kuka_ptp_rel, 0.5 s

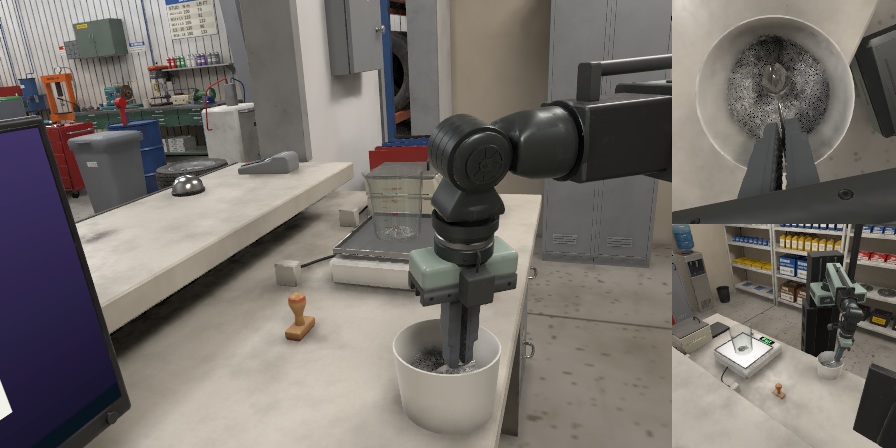R joints 10 77 -8 -90 -92, 630 -145 97, -3 -14 -99, -99 15 1, 6. Torso joints 750. Camera 939 319 450, -32 -90 -30, -93 36 -9

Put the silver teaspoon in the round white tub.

GRIP(0.0)
SET_torso({t1 -3.8})
